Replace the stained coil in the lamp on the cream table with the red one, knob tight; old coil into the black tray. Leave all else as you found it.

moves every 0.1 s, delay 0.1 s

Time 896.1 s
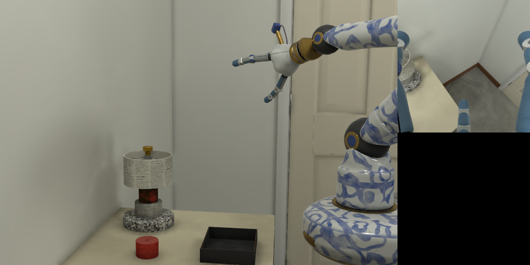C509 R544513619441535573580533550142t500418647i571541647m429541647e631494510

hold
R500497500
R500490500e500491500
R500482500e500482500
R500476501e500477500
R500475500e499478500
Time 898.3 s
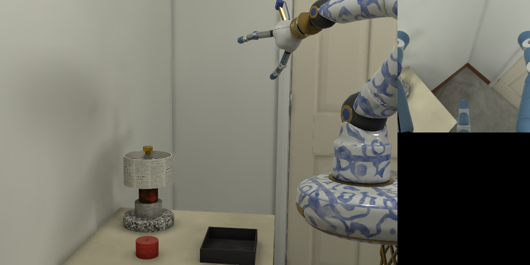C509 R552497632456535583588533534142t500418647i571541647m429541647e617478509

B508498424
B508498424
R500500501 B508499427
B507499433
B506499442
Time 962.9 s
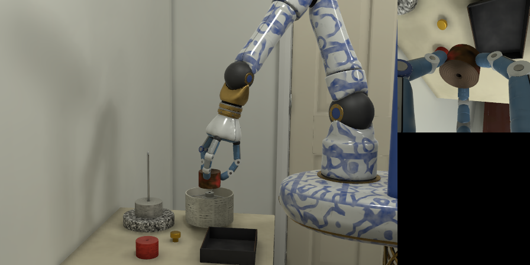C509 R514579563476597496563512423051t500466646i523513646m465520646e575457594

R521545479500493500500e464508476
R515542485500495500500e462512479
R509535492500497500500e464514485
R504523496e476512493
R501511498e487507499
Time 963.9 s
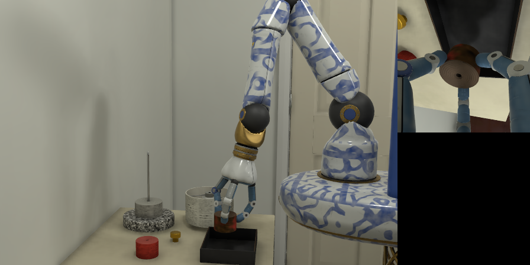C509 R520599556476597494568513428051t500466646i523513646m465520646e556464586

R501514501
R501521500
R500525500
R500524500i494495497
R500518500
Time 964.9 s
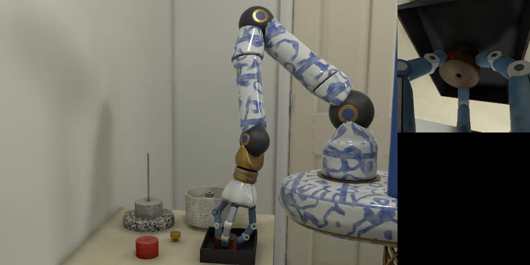C509 R521613556476597494568513428053t500465646i524513646m465520646e539480597

Rt500499500i501501500m499501500
Rt500498500i502501500m499501500
Rt500498500i502501500m498501500
Rt500495500i506504500m495503500
Rt500495500i510506500
Ri509506500m498501500
Rm501499500
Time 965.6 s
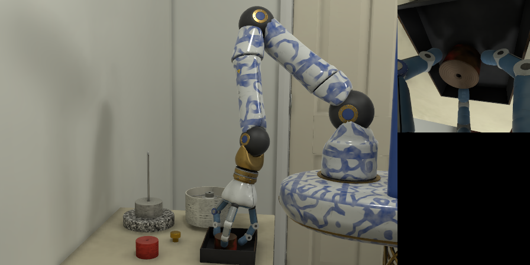C509 R521613556476597494568513428068t500459646i533519646m460523646e539480597

Ri503502500m503499500
Rm503498500
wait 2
R500497500
R500492500
R500481500
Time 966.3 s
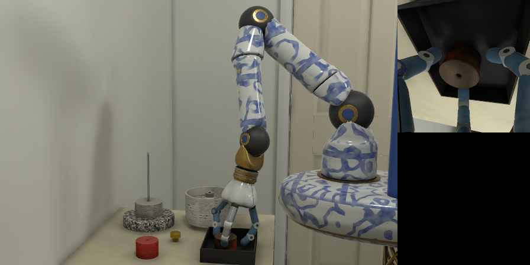C509 R521612556476597494568513428068t500458646i536521646m463521646e540478596

R500473500
R499470500
R497473500t500496500i503501500m498501500
R489482499i504502500
R480492497
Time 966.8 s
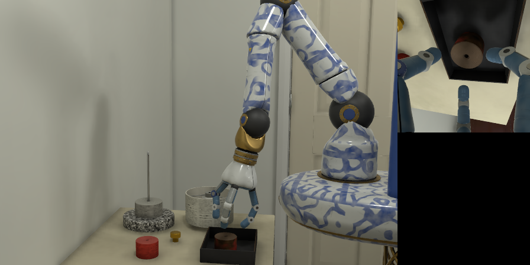C509 R519599556475597494568513428071t500456646i537521646m462522646e556464585

R468499496500501500500
R458500495
R452499494500501500500
R449499494500502500500
R449500494
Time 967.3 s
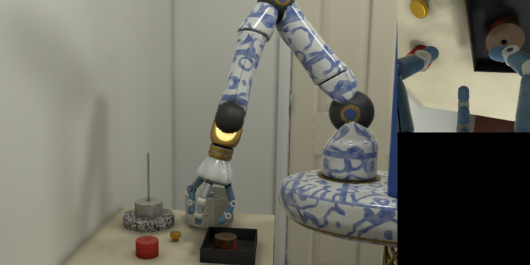C509 R500598553476597494567512427074t500455646i540523646m461522646e546472590

R449500494500501501500
R455500495500501501500
R463500496500501501500
R475503497
R486506499500501502500
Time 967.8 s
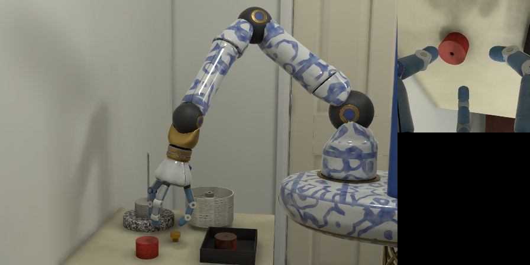C509 R477598550476597494566512425074t500455646i540523646m461522646e535483593

R494508500
R499508500
R500506499500500500500
hold
hold
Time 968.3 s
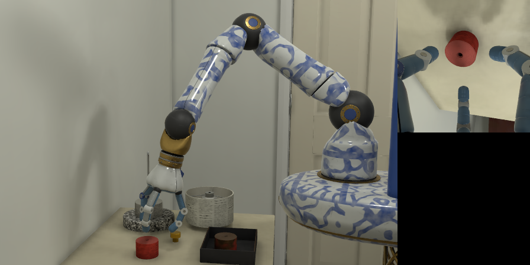C509 R474602550475597494565512425074t500455646i540523646m461522646e533485592

R501499501
R500500501
R498501501
R496503501
R495508501500501500500
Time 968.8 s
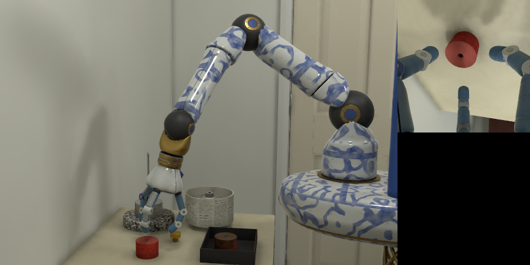C509 R473603550475597494565512425074t500455646i540523646m461522646e533486592

R495512502
R497516501
R499518500e492511497
R500518500e492511497
R500515500e494508496
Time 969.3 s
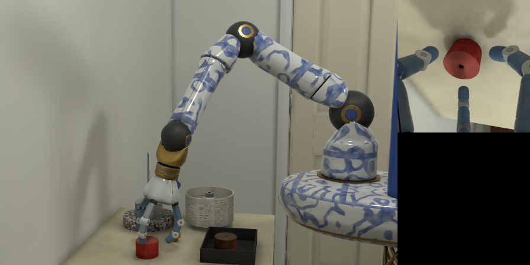C509 R472611551475597495564512424074t500455646i540523646m461522646e529492591

R500510500e496505496
R501505500e498503498
hold
R500500500
hold
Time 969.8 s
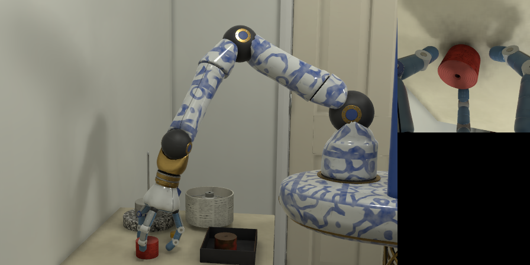C509 R472614551475597494564512424074t500455646i540523646m461522646e528493590

R500500500t500505500i496498500m504498500
hold
Rt500505500m504498500
Rt500505500i496498500m504498500
Rt500505500i496498500m504498500
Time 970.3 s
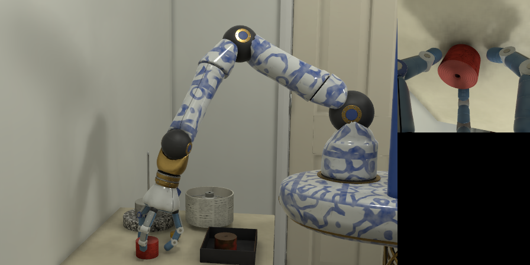C509 R472614550475597495564512424064t500461647i536521646m465520646e527493590

Rt500505500i496498500m504498500
Rt500499500i496498500m499500500
Rt500499500i497498500
Ri497498500
Ri497498500
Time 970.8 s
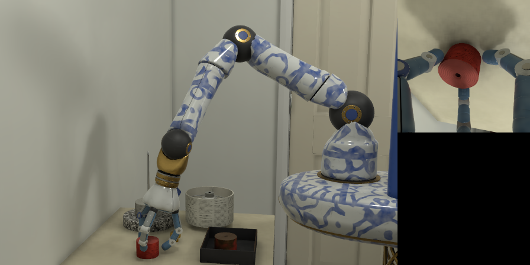C509 R472614550475597495564512424059t500462647i530518646m465520646e527493590

Ri497498500
Ri497498500
Ri497498500
Ri497498500
Ri497498500
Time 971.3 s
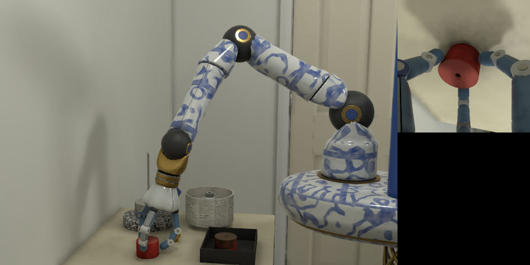C509 R472614550475597495564512424056t500462647i526515646m465520646e527493590

Ri497498500
Ri497498500
Ri501500500
Rt500505499i495497498m506497499
Rt500510497i489494495m513493497
Rt500513497i485492494m516491496
Rt500512497
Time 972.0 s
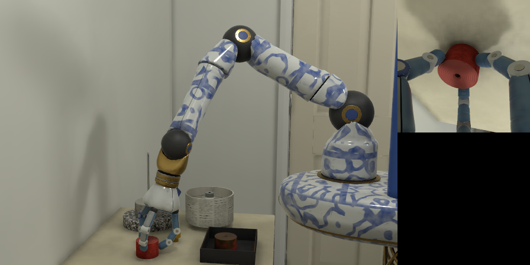C509 R472614550475597495564512424050t500464646i522513645m467519646e527493590

Ri487493495
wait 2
R500496500
R500490500
R500476501
R500463502
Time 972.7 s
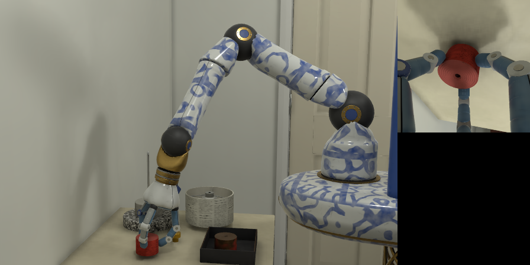C509 R472609551475597495564513424050t500464646i522513646m467519646e530490591

R499454508500502500500
R499451515500505500500
R498452524500506499500
R497455532500507499500
R496458537500508499500
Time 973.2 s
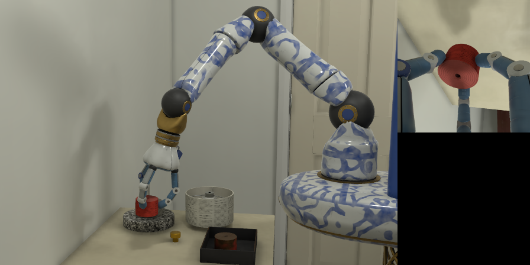C509 R471585560474597497558513420050t500464646i522513646m467519646e542478599

R497460538500508499500
R497460539500508499500e524488518
R497460541500508500500
R497461541500508500500m514490495
R497463541500508500500
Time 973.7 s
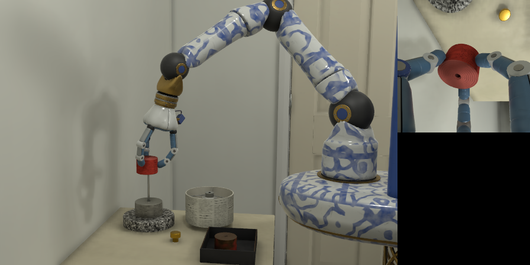C509 R470564581475597501546513412050t500464646i522513646m467519646e555471607

R496468544500509500500
R496475546500509500500
R496484545500509500500
R497493541500509500500
R498501530501508500500
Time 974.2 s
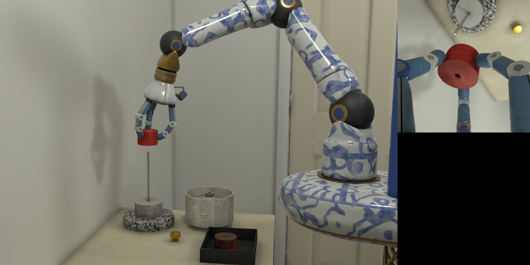C509 R468553603475597504531512406050t500464646i522513646m467519646e560470612

R499506518501505500500
R499508507
R500508503500501500500
R500505500
R500502500
